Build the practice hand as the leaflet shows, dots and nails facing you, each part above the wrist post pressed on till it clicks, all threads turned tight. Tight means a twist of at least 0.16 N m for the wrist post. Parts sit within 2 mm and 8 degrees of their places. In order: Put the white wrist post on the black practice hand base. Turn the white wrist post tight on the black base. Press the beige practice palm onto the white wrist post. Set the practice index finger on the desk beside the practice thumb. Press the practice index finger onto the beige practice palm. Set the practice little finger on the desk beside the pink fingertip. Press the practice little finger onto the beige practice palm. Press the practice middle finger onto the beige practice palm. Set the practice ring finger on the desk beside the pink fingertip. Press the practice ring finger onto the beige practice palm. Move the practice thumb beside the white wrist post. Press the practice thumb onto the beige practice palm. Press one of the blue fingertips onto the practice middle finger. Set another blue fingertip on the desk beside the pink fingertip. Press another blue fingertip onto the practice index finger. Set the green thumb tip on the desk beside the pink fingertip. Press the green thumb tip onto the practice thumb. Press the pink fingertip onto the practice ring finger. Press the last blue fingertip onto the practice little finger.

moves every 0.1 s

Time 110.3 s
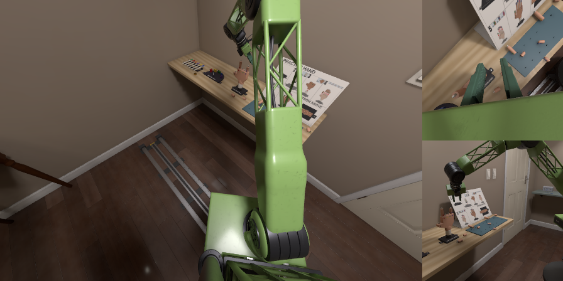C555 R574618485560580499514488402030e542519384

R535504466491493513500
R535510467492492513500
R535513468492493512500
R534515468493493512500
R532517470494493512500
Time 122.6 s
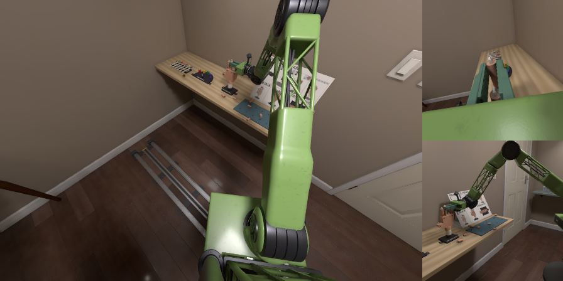C555 R534625510429500570570500571017e570534395

R499501500499500500510
R499501500499500500509
hold
hold
R502499499
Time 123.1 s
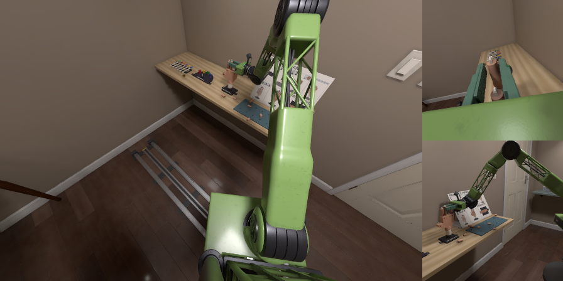C555 R534625510429500570570501571026e570534395

R506497495
R510495491
R512492489498503499500
R513490488495506497500
R513487488492510496500
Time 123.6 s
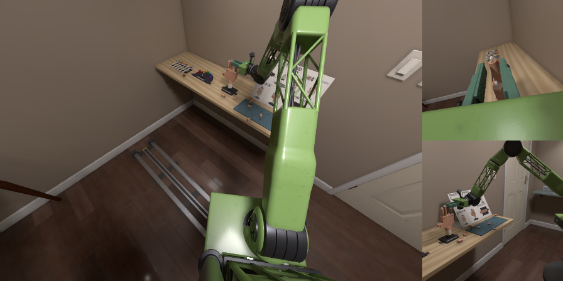C555 R539622505432504573573502568026e572527390

R514490488490512495504
R514492487489513495500
R516495486489514495500
R517498486489513495500
R517501485488513496500
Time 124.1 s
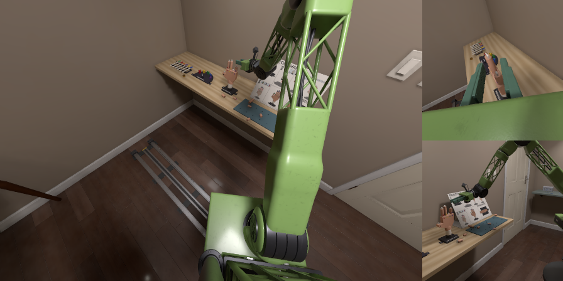C555 R547618498452524584588506548030e569511376

R517505486488513496500
R516507485487513496500
R516509486487513497500
R516510486487512497500
R516512487487512497500
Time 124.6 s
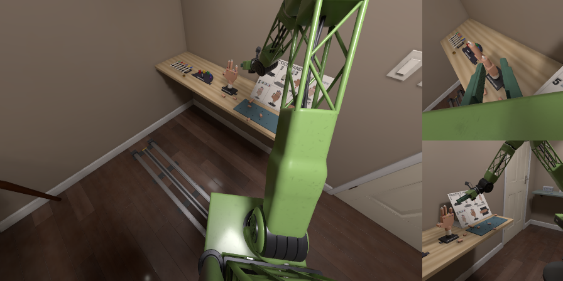C555 R556622490474546585597510524030e565502366

R516513486487513498500
R515514487486513499500
R515515487486512499500
R515516488486512499500
R514517488486512499500
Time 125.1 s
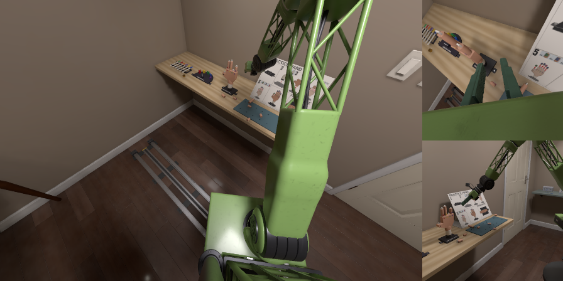C555 R564629484492565576599510501030e562499363

R513517488486511500500
R512518489486511501500
R512518489486511502500
R511519490486511502500
R512518491486511502500
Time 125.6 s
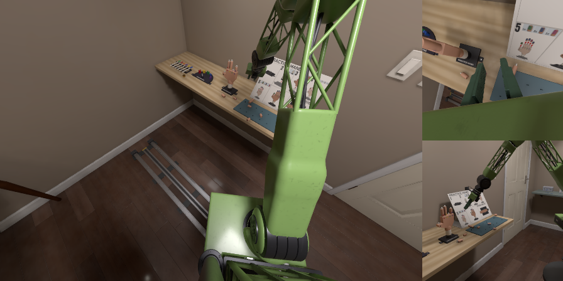C555 R571640477506584555596509475030e562501366

R511519491486511503500
R509520491486510504500
R508520492486510504500
R507520493486510504500
R506520493486509505500
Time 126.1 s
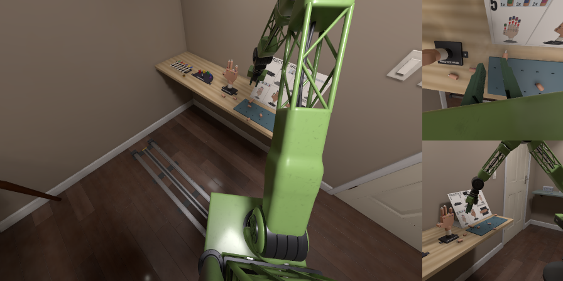C555 R576651472508595530589507455030e564508373

R506521493487509506500
R505521494487509506500
R504521494486509507500
R503521495486509507500
R502521496487508508500
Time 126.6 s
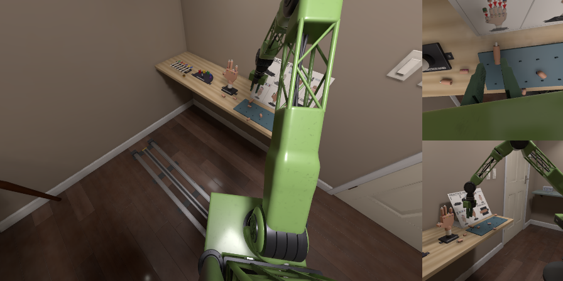C555 R579662469499600504579503439030e569519383

R500520496487507508500
R501519496488507508500
R500516497490506507500
R500513498492505506500
R499509499495503504500
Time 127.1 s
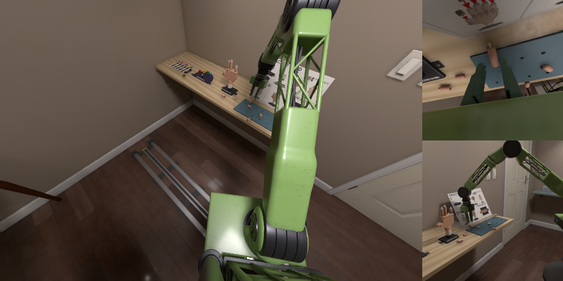C555 R579671467484598485571500429030e575531393

R499504499
hold
hold
hold
R500510498
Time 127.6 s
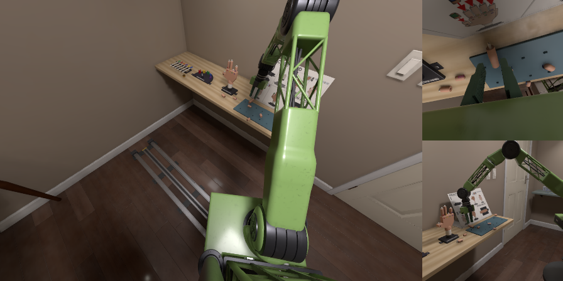C555 R579672467483597483570500429030e576533393

R499519497
R499521498
R499516498
R499510499
R499506499
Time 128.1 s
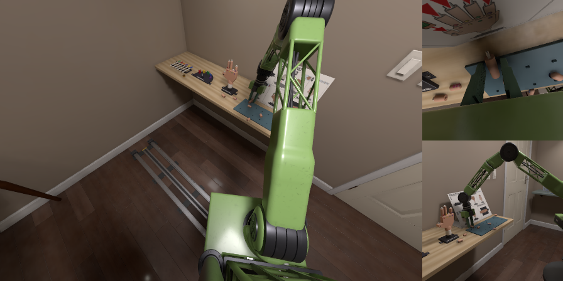C555 R578681466483597483570500429030e576537396

hold
hold
R500500500500500500470
hold
hold
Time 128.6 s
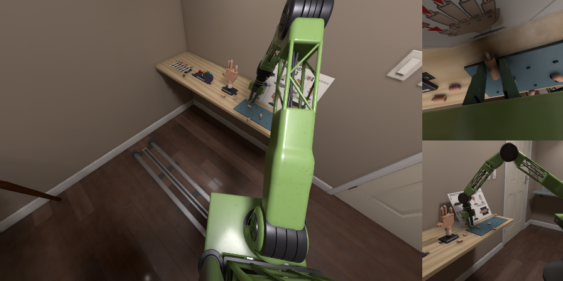C555 R578682465483597483570500429020e576537397

hold
hold
hold
hold
hold
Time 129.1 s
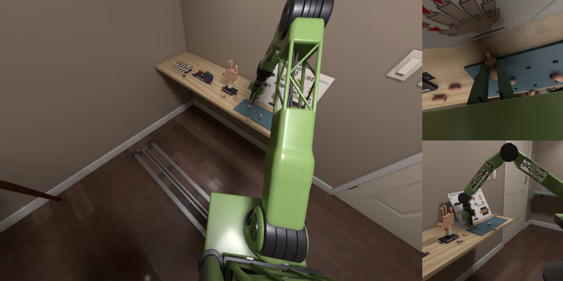C555 R578682465483597483570500429017e576537397

R500493500
R500486501
R500481501504500499500
R499482501508499498500
R497481500513498497500
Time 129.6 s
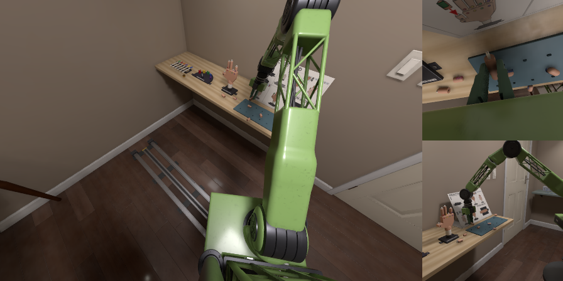C555 R578674466485598491571505430017e575531392

R495481502517498495500
R492481502518498495500
R489483502518497495500
R487486502517496494500
R484487502517496493500
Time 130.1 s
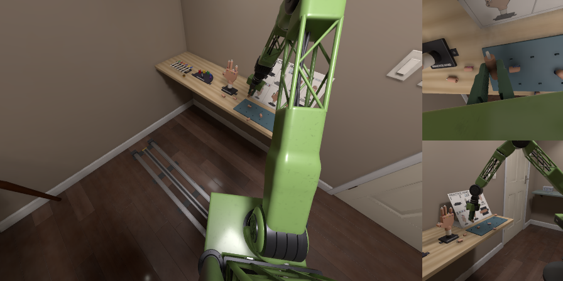C555 R572665467494597523576519438017e568515380

R482490503517496493500
R481491503517496493500
R480492503517495492500
R479494503517495492500
R478497502516495492500
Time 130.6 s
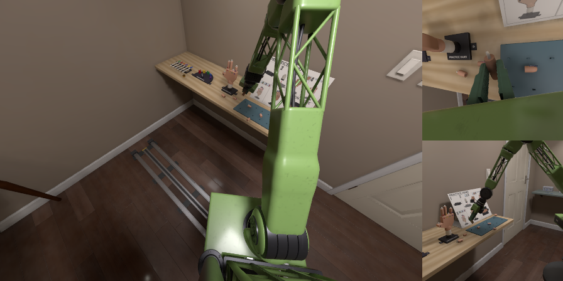C555 R561661469504585553584525452017e558509375

R478498502516496491500
R478499503516495490500
R478501503516495490500
R478504502515496490500
R477505502515496489500
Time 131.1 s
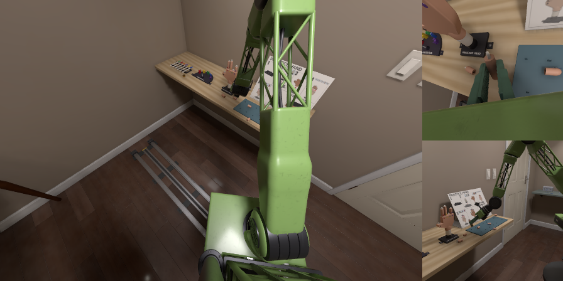C555 R549661470513565575592520467017e546512378

R479507503516496489500
R480510503516496488500
R482514502515496488500
R486516502515497488500
R492519502514498488500
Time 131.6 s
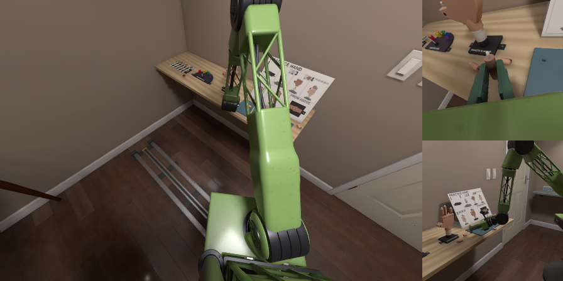C555 R540667471518538591597507477017e533528390

R496520502513499489500
R499520501509500492500
R501518500505500496500
R501510500
R501504501501500499500
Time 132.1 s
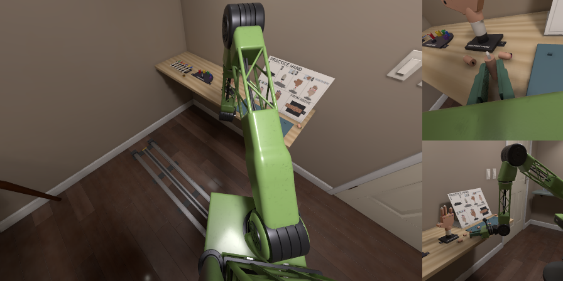C555 R539675471521525594598499478017e528544401

hold
hold
R500500500500500500500
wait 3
R500500500500500500510
R500500500500500500509
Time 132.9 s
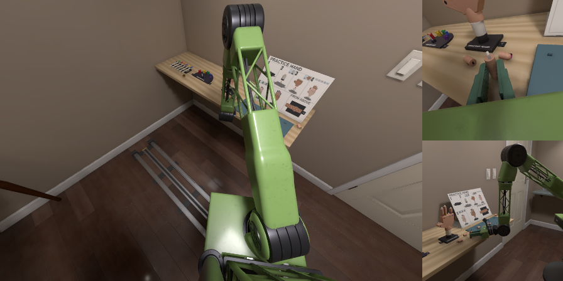C555 R539675471521525595598499478021e528545401

hold
hold
hold
R499498496
R498494490499500501500
R498490482497499501500
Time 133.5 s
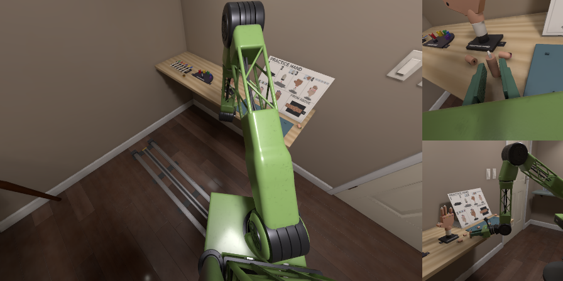C555 R539673468521526594598499479026e527543400

R499488474494498501506
R500486467489496501500
R501483462485494501500
R503476470484493502500
R502469483484494502500
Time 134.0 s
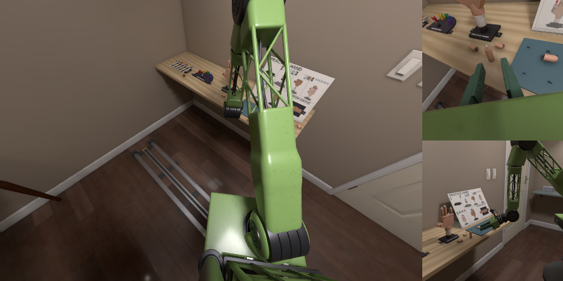C555 R539664452511547587599498488032e533522386

R501472500484494502500
R499482520483494502500
R499498532483494502500
R498515530484493501500
R499526523486494501500
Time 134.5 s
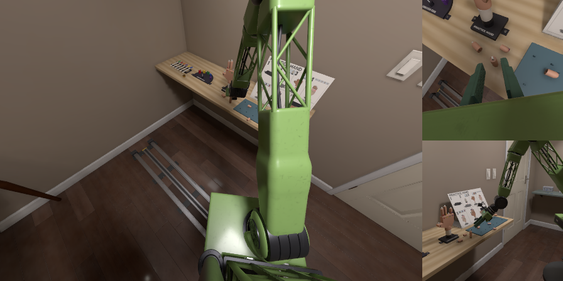C555 R539662463501571571600499500032e542509374

R499526515489496501500
R499517507493497501500
hold
R500502501
R500500500
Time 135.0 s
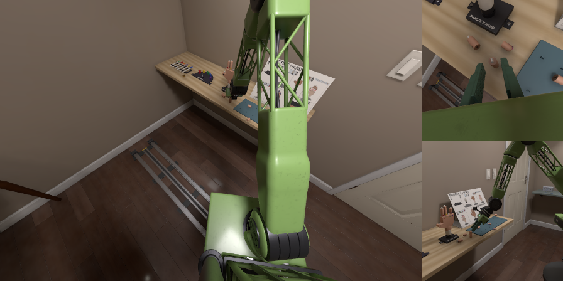C555 R539668466498577564600500504032e544514379

hold
R500504501
R499513505499498501500
R499519508
R499518508500499500500
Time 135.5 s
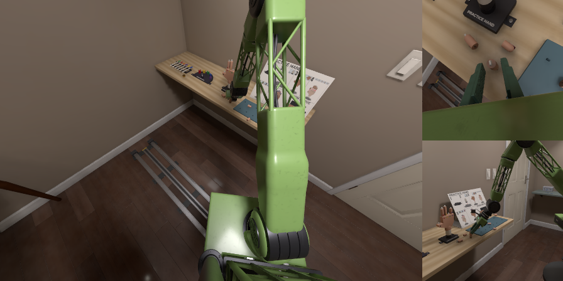C555 R538674469496577563600501505032e544517383

R498514506
R500509504
R500504502
hold
hold
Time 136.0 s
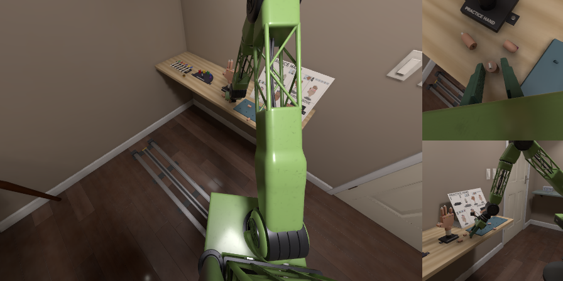C555 R538677470496577564600501506032e544521386

R500500500500500500468
hold
hold
hold
hold
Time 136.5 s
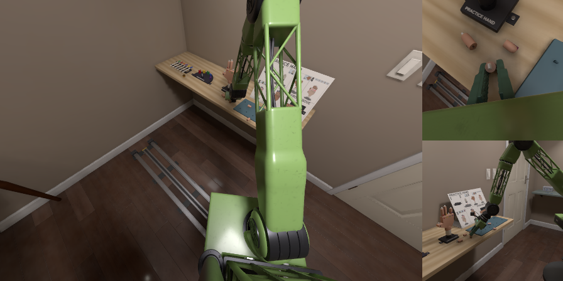C555 R538677470496577564600501506017e544521386

hold
hold
hold
R500494500
R500487500
R501479499499499498500
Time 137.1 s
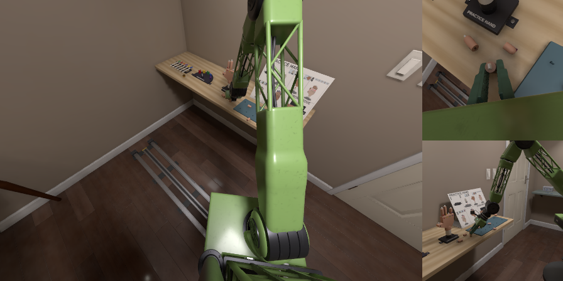C555 R538674470496577564600501506017e544519385

R501473497498497496500
R501464493496495494500
R502459490494493493500
R502460491493493493500
R502464494494493495500
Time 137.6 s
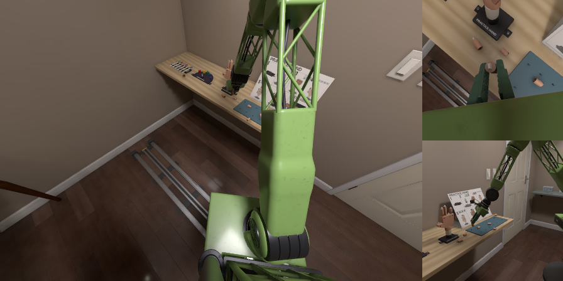C555 R539654466499583556598490517017e544505371

R501469498496494497500
R502473501497495498500
R501479505498496499500
R501481506498496500500
R500479509499495500500
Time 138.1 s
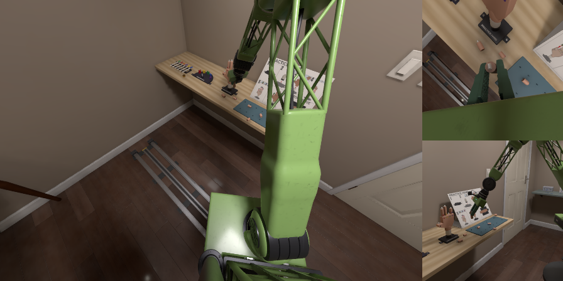C555 R540641468496585552596489527017e546498362

R499476513499493501500
R499472519499491502500
R500469527500489503500
R499471535501486505500
R498475541502484506500
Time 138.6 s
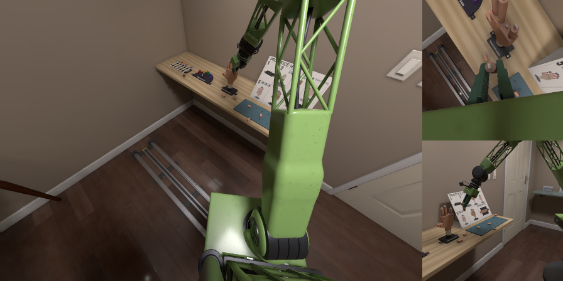C555 R539626482481585549588494546017e551497361

R498481544503484507500
R498488544504484508500
R500501542505485508500
R501511536505486508500
R502517524503489507500
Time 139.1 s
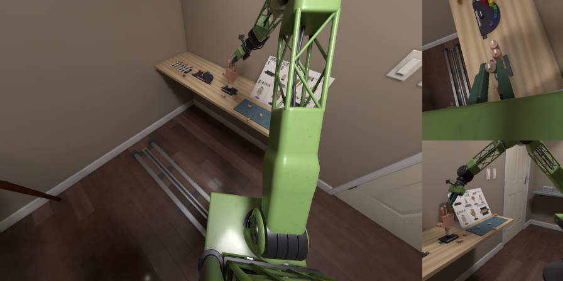C555 R539624503456578545573500569017e560510376

R503518513502493505500
R502512505
R501505501500499501500
hold
hold
R500501500
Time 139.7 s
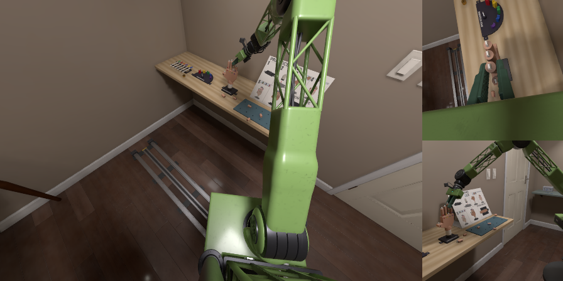C555 R540628505452576544569502572017e563516381

R500503500
R500505500500500499500
R500506499
R500505499
R500505500
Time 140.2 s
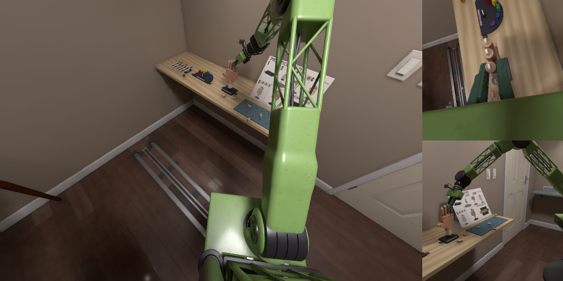C555 R540630505452576544569502572017e563517382

R500505500
R500505500
R500505500
R500505500
R500505500
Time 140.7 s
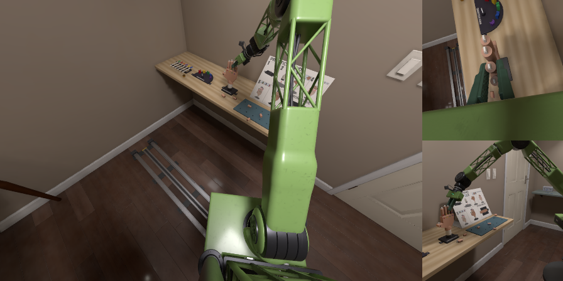C555 R540633505452576544569502572017e563518383

R500507500
R500509500
R500511500
R500500501
hold
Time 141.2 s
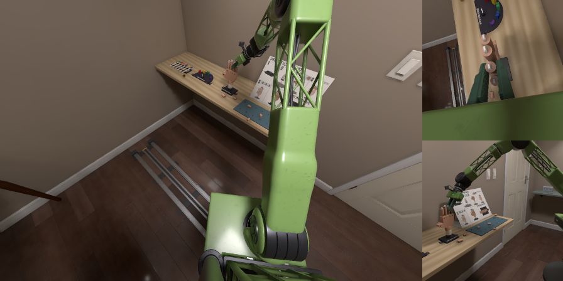C555 R540633505452576544569502572017e563518383

hold
R500500500
hold
hold
R500500500500500500510
R500500500500500500509
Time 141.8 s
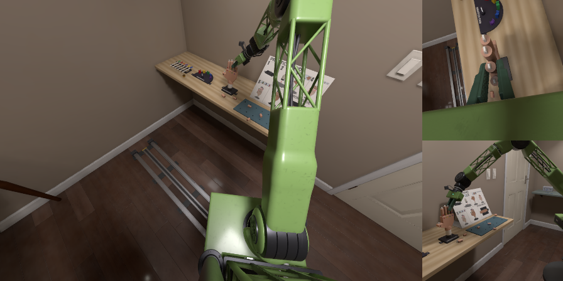C555 R540633505453576544569501572020e563518383

hold
hold
R501498499
R504492497
R506485494
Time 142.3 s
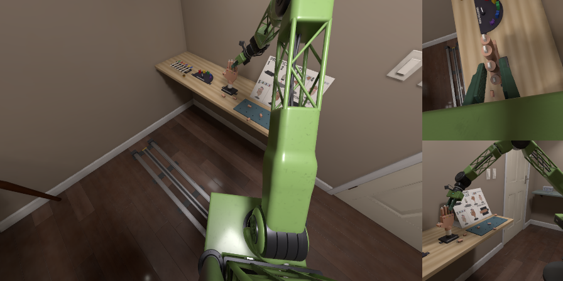C555 R540631504453576544569502572026e563517382

R508480491498500499500
R508478485495501496500
R505480476491502492500
R500486469488503489507
R495495466487504487500
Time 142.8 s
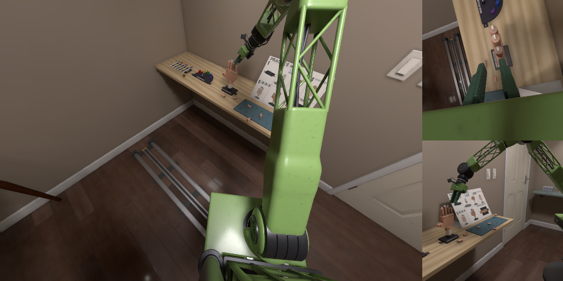C555 R543621494462585535571503570028e561507373

R489503466487504487500
R483511468487504487500
R481520475486504488500
R479526483486504488500
R480531490486504487500
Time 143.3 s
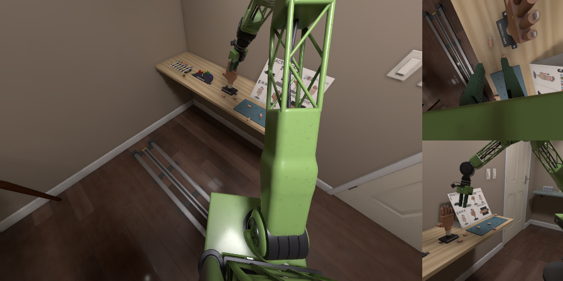C555 R536627480482597517577502564033e548506372

R481533496487503487500
R484535502487503488500
R486536505487504488500
R487536508487504488500
R490535509487504488500
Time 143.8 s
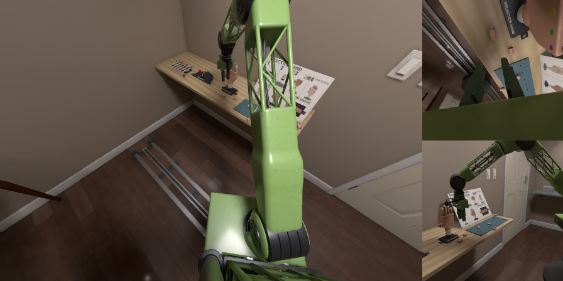C555 R527647480508599491581499558033e535524388

R492536510487504488500
R494536510487504487500
R496535510487503488500
R500534508488503489500
R503529505490503490500
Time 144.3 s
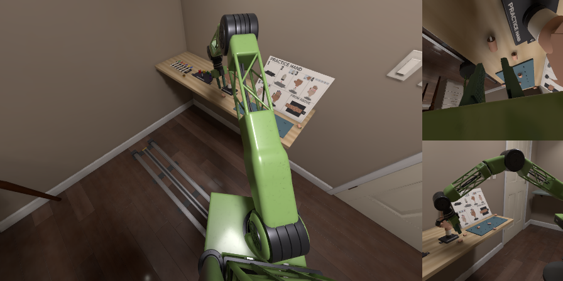C555 R524666485527590467585494553033e525554406

R504522502492502492500
R504514500495501495500
hold
R501501500
R500500500
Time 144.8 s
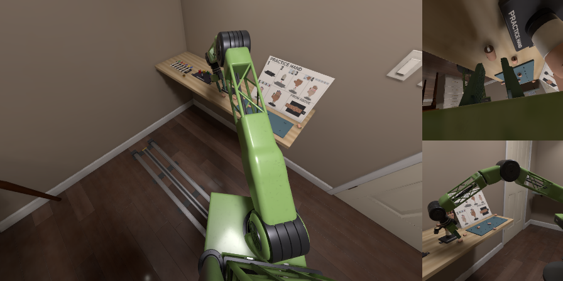C555 R526672486534585459585491552033e523565411

hold
hold
R502507496494501497500
R504515493489502494500
R504520494491501494500
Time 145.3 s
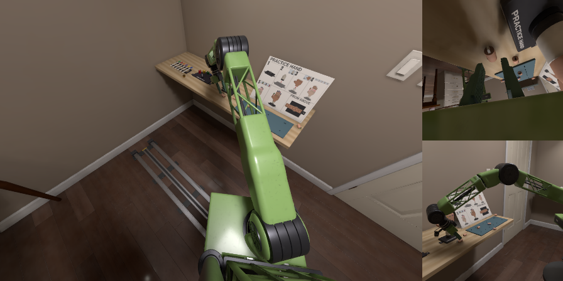C555 R526676484536580452586492551033e523572413

R504515494495500496500
R503510495
R502508498
R501503499
R500502500499500500467
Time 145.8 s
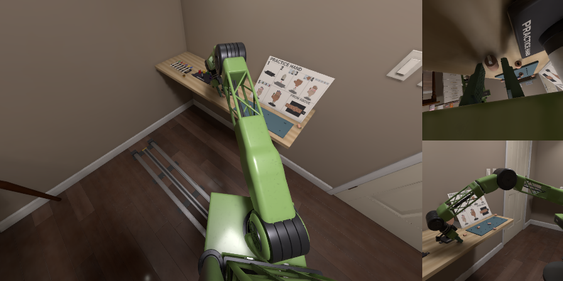C555 R528681482539576448585491551033e522577415

hold
R500500500500500500500
hold
hold
hold
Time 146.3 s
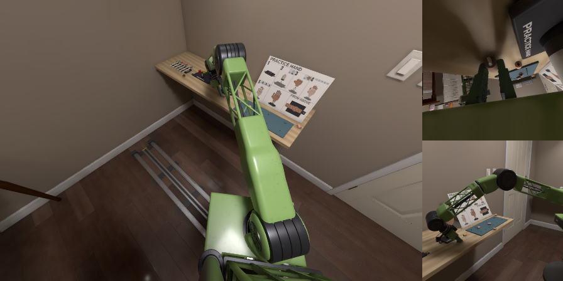C555 R528681482539576448585491551020e522578416

hold
hold
R500493500
R500486500501500500500
R500485500504499499500
R500489501508497498500
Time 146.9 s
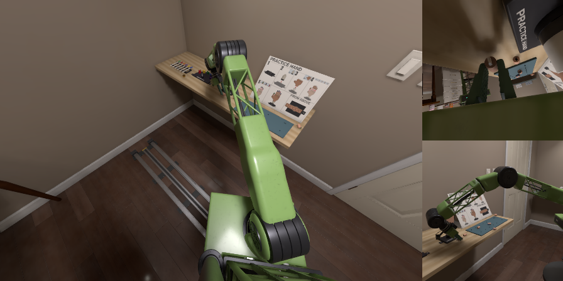C555 R528677482540577450585490552019e522574414

R499492501512495498500
R499494501516493498500
R500496502518492498500
R499496502518492500500
R499496503517492502500
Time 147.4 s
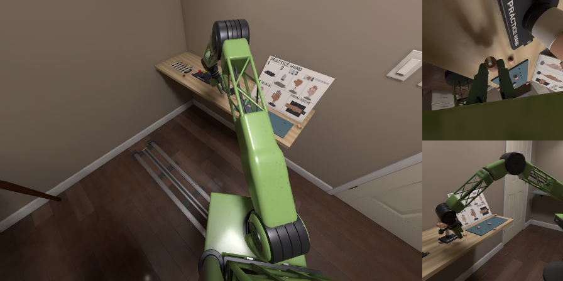C555 R528674483547586479578472556019e519554404

R499495503517492503500
R500497504517492504500
R500498505517492506500
R500499506516492508500
R500499505515492509500
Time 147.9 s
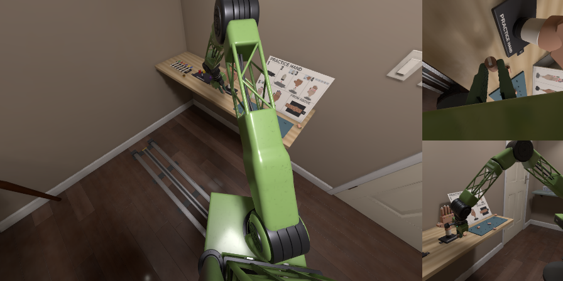C555 R527673486539591513572460557019e521537395

R500501505514493510500
R499501505513493512500
R499502505512493513500
R500502504512493514500
R499504503511494515500
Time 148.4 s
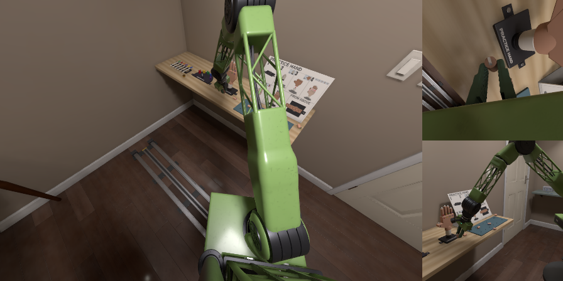C555 R527673488519591537573462557019e529528390

R499504503509494516500
R500503503508495515500
R501503502506496513500
R499503501505496513500
R499504501505495515500
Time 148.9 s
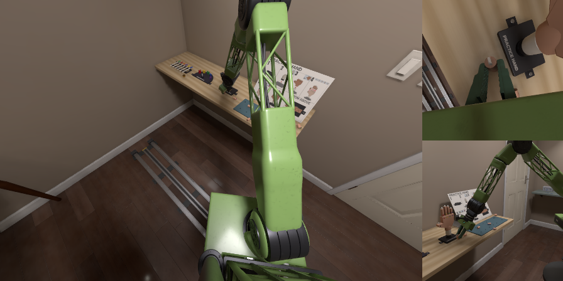C555 R526675489489585552577474559019e540527390

R500504501505494518500
R500504501505494519500
R499504501504494518500
R499504501503495517500
R500505501502496515500
